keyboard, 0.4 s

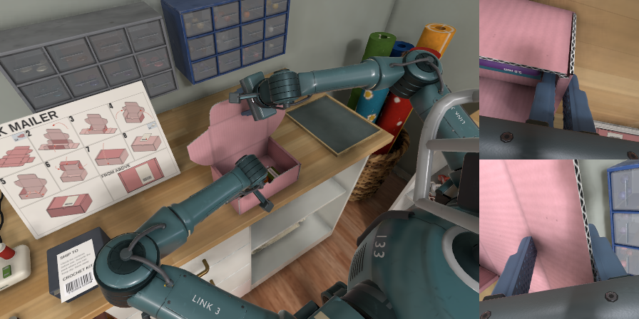R -9 434 625, -45 62 65, -34 -79 52, 49. L -39 630 445, -23 91 35, -83 0 -55, 10. Base. Camera 706, -3 73 68, 100 4 0

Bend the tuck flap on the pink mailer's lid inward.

R> d6 f11 s8 i8 j6 x34 L> x10
